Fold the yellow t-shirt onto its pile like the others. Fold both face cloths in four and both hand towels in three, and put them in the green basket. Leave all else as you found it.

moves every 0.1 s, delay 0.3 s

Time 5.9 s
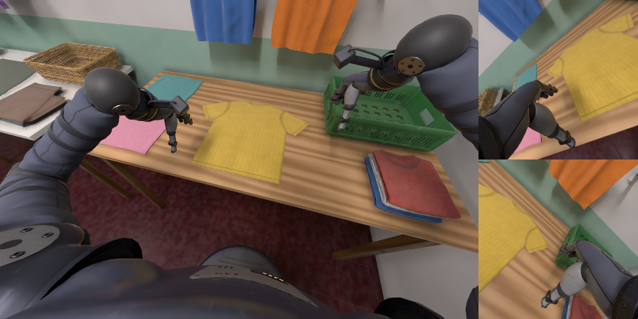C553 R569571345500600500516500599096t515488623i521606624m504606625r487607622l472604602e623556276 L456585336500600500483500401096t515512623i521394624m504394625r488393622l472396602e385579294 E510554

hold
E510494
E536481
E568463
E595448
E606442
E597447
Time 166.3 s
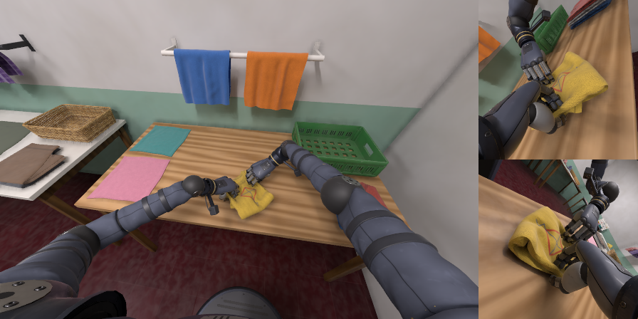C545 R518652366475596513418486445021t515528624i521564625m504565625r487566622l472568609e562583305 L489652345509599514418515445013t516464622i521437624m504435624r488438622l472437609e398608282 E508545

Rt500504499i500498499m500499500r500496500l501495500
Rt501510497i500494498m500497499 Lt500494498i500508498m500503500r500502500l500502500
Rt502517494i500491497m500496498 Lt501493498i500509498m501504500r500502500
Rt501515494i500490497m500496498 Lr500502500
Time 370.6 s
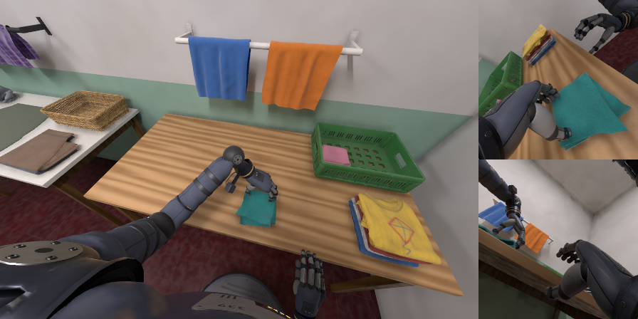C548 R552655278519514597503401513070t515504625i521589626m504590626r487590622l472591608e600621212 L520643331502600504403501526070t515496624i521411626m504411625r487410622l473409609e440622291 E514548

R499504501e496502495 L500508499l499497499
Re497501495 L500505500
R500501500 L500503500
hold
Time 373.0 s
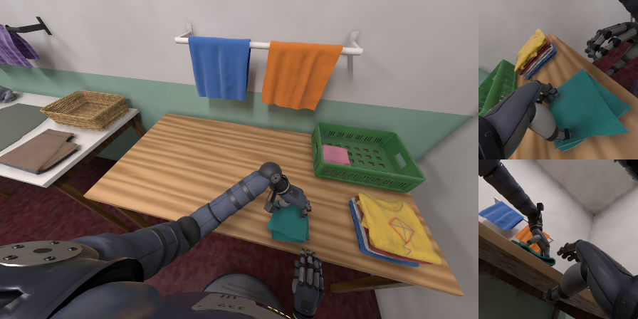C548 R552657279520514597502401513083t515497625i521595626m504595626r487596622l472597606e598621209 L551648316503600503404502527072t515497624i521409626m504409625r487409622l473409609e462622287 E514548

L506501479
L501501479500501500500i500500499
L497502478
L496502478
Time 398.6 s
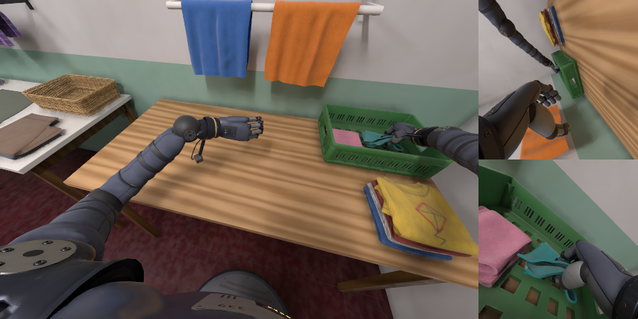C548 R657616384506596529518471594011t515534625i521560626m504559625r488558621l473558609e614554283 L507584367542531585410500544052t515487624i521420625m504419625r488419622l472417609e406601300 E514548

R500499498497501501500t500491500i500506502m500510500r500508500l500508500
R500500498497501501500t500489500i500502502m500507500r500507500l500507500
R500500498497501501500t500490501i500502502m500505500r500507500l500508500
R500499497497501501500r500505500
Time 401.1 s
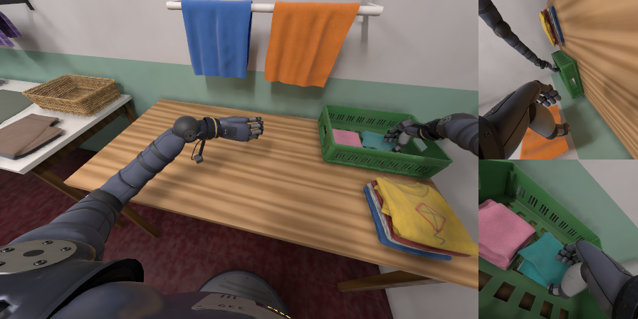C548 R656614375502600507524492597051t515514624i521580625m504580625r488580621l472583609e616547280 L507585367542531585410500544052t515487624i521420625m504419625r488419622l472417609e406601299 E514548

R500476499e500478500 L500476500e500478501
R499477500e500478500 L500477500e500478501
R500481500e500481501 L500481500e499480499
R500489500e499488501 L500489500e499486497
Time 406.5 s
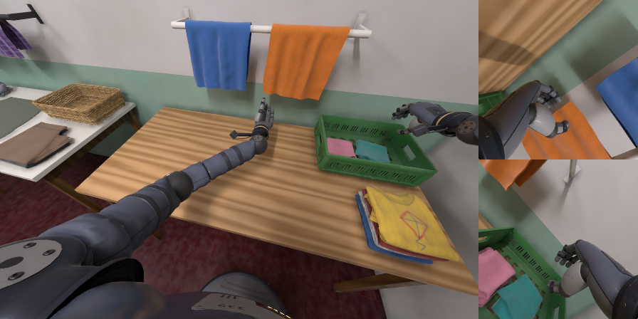C548 R645587375517586549496451587042t515518624i521575625m504575625r488576621l472578609e628528257 L524588413517436575485423437041t515481624i521425625m504424625r488424622l472422609e452601314 E514548

R492501505501495494500
R489500507501494492500
R488500508501494491500e498502505
R485500509502493490500e498503505
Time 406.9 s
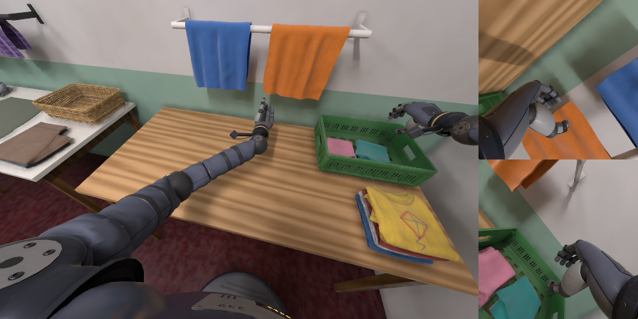C548 R642587377521583551487450586042t515518624i521575625m504575625r488576621l472578609e628530258 L524588413517436575485423437041t515481624i521425625m504424625r488424622l472422609e452601314 E514548

R485500510503493488500e499506505
R484500511503492487500e498506507
R482500511503492486500e498506507
R480500512504491484500
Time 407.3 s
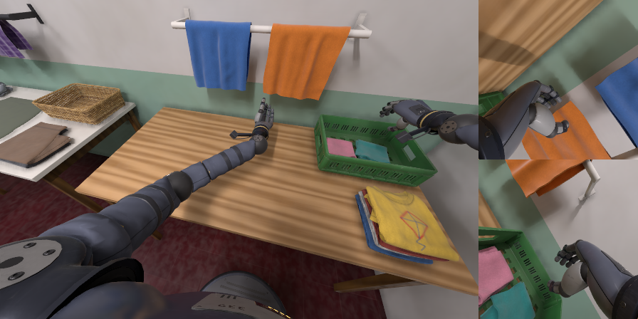C548 R636587381528578556470451582042t515518624i521575625m504575625r488576621l472578609e627531261 L524588413517436575485423437041t515481624i521425625m504424625r488424622l472422609e453601314 E514548

R479500512505491483500
R479499513505492482500e497509509
R478498513505492482500e498512508
R477499512506492481500e497511509
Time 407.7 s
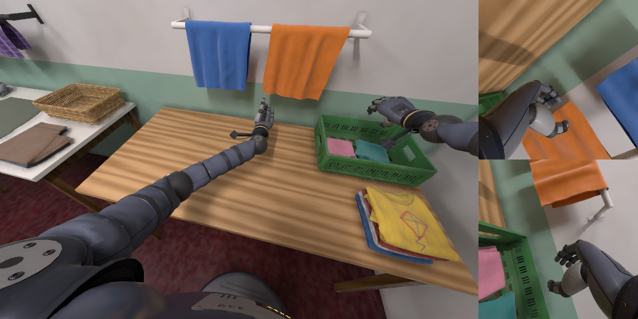C548 R628587387537566565449456574042t515518624i521575625m504575625r488576621l472578609e626534265 L524588413517436575485423437041t515481624i521425625m504424625r488424622l472422609e452601314 E514548

R476498512507492480500e496510510
R476497512507493479500e496511509
R476497511507494478500e496513510
R476497510507495478500e496514509
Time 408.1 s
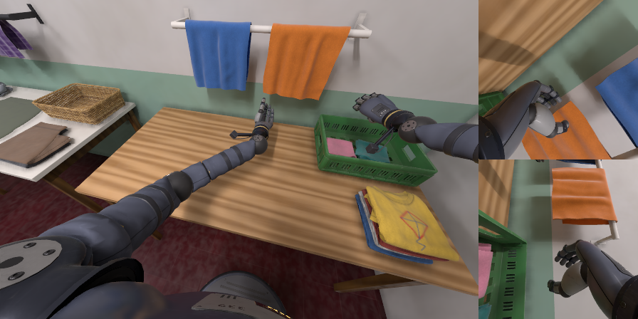C548 R618585393545547576429468563042t515518624i521575625m504575625r488576621l472578609e624538269 L524588413517436575485423437041t515481624i521425625m504424625r488424622l472422609e452601314 E514548

R477496509507496478500e496514508
R477496508507497477500e496515507
R478495507508498477500e495516509
R479496506507499477500e495516508
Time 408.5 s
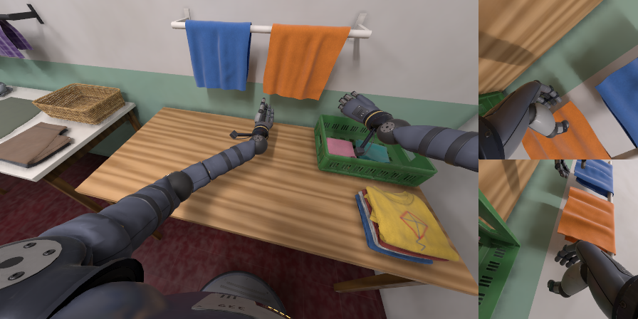C548 R608583397551522583417487554042t515518624i521575625m504575625r488576621l472578609e622544273 L524588413517436575485423437041t515481624i521425625m504424625r488424622l472422609e452601314 E514548

R479496505506501477500e495517509
R480496503506502477500e494517507
R482496502505502477500e495517505
R483496502505503478500e494517505
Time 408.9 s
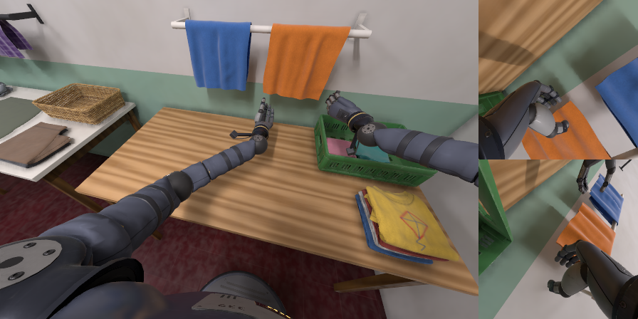C548 R598580400553494585416511553042t515518624i521575625m504575625r488576621l472578609e620551276 L524588413517436575485423437041t515481624i521425625m504424625r488424622l472422609e452601314 E514548

R484497500504503478500e494517505
R485498499502504478500e494516505
R486499499501505479500e494516504
R488499498501505479500e493517505
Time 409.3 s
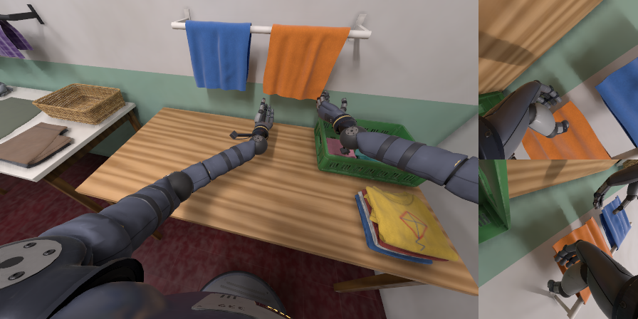C548 R591578401550470581426534558042t515518624i521575625m504575625r488576621l472578609e617559279 L524588413517436575485423437041t515481624i521425625m504424625r488424622l472422609e453601314 E514548

R489499498500506479500e494516502
R490500497499506480500e493516503
R491502497498505481500e494516502
R491502497497505482500e494516501
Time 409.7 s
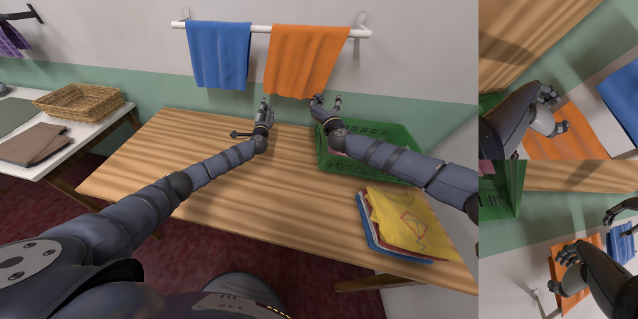C548 R585576400544454577445554564042t515518624i521575625m504575625r488576621l472578609e614565281 L524588413517436575485423437041t515481624i521425625m504424625r488424622l472422609e452601314 E514548

R492503497497505483500e494514501
R494503496496505484500e494513501
R494504496495505484500e495513500
R495504497495504485500e495512500
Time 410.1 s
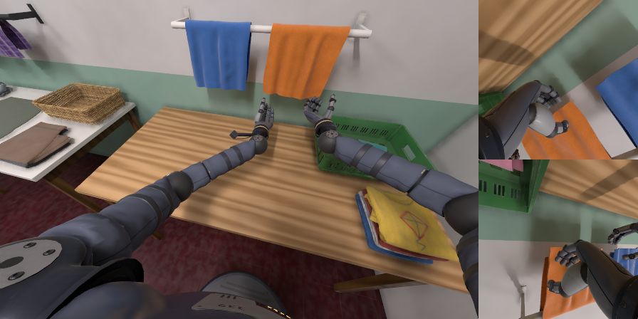C548 R581577398536445576467568565042t515518624i521575625m504575625r488576621l472578609e611572281 L524588413517436575485423437041t515481624i521425625m504424625r488424622l472422609e452601314 E514548

R495504498495503487500e495511500
R496504497495503488500e495511500
R497504497495503489500e495510500
R497504498496503490500e495509500
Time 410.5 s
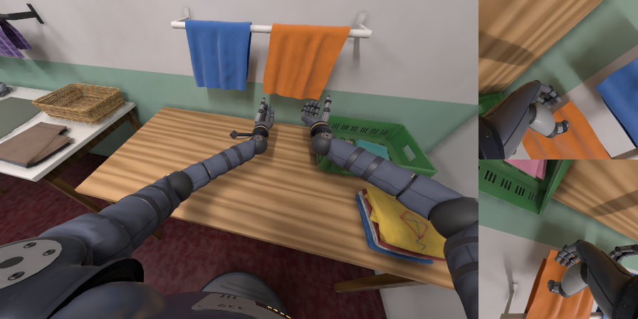C548 R578578397528443578488578561042t515518624i521575625m504575625r488576621l472578609e609577281 L524588413517436575485423437041t515481624i521425625m504424625r488424622l472422609e452601314 E514548

R497504498496502491500e496508500
R498504498496501493500e497507499
R499503498497501494500e498505499
R499503498497501495500
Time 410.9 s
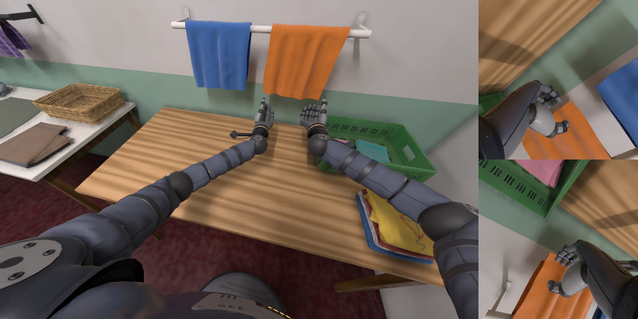C548 R577580396522445580503583556042t515518624i521575625m504575625r488576621l472578609e607581281 L524588413517436575485423437041t515481624i521425625m504424625r488424622l472422609e452601314 E514548

R499502499498501496500e498504500
R499500500499501498500
R499501500499500499500
hold
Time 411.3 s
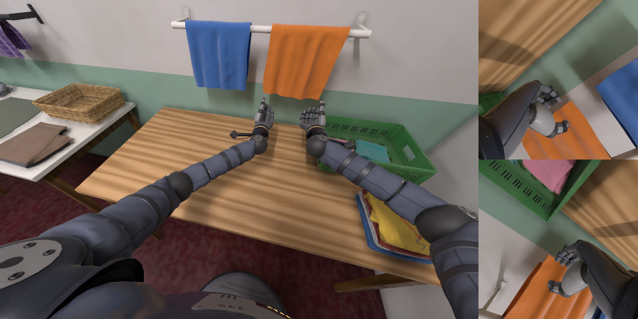C548 R576582396519447582511585552042t515518624i521575625m504575625r488576621l472578609e607583280 L524588413517436575485423437041t515481624i521425625m504424625r488424622l472422609e452601314 E514548

hold
R501502503501500500500 L500500501
R501505507502500500500 L501500503
R501509512503500499500 L502500506
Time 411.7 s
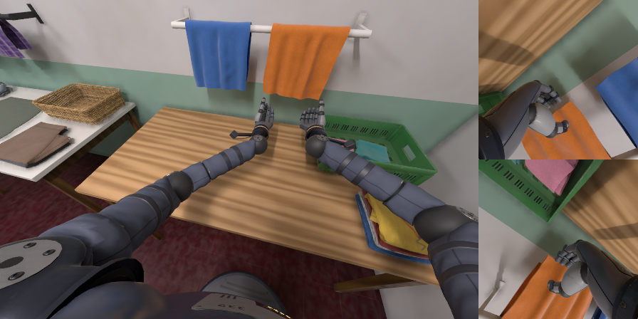C548 R576582396518447583512585552042t515518624i521575625m504575625r488576621l472578609e606583281 L524588413517436575485423437041t515481624i521425625m504424625r488424622l472422609e452601314 E514548

R502511515504501499500 L502500508501500500500
R503510516504500499500 L502499509
R503507516504500499500 L502499510
R503505516504500499500 L503499510
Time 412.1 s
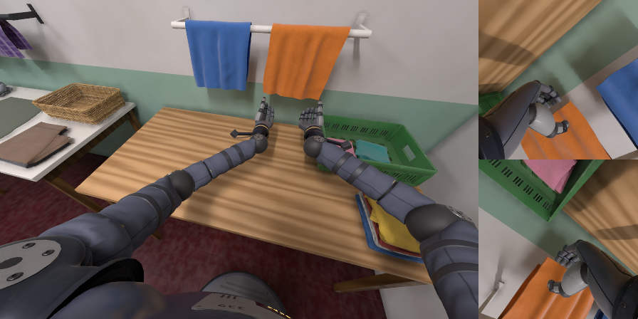C548 R577585401519443580513582555042t515518624i521575625m504575625r488576621l472578609e602585283 L525588415517435574485424437041t515481624i521425625m504424625r488424622l472422609e454600314 E514548

R503504516504500499500 L503499511501500500500
R504501517504500499500 L503498513
R504499519503500499500 L504498514501500499500
R504498519503500499500 L504496515
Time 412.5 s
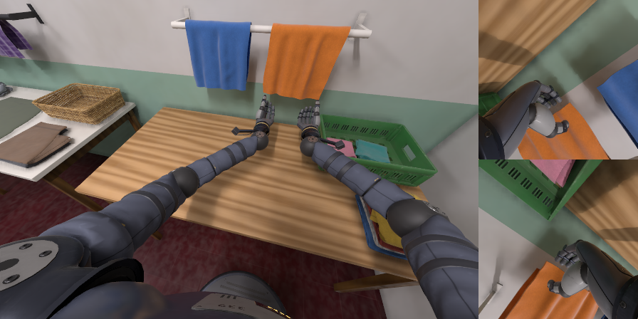C548 R578588408517438576514578561042t515518624i521575625m504575625r488576621l472578609e595587286 L526587420517434573486425436041t515481624i521425625m504424625r488424622l472422609e458597316 E514548

R503496516503500500500t500501500r500498500l500499500 L503494514r500501500l500501500
R502493510502500500500t500505499i500498500m500499500 L502491510500500500500t500495500i500503500m500501500
R501489505t500502500m500498500r500498500l500498500 L501488505t500498500i500502500m500503500r500502500l500502500
R501488502t500504500m500499500 L500487501t500497500i500502500m500501500
